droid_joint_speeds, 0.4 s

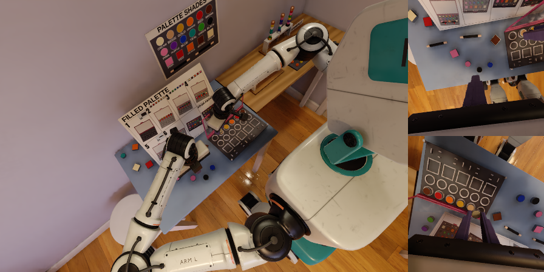R joints 107 -1 -109 86 -78 69 64, 448 76 91, 13 4 -99, -33 95 0, 25. L joints 100 68 -87 129 101 -97 61, 341 271 152, 0 0 -100, 0 -100 0, 0. Torso joints 280. Base. Camera 115 289 857, 41 -16 -90, -60 -79 -13

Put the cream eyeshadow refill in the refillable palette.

[-0.20, -0.28, -0.14, -0.37, -0.06, -0.05, 0.42, 0.84, 0.00, 0.00, 0.00, 0.00, 0.00, 0.00, 0.00, 1.00, 0.000, 0.000, 0.000, 0.000]
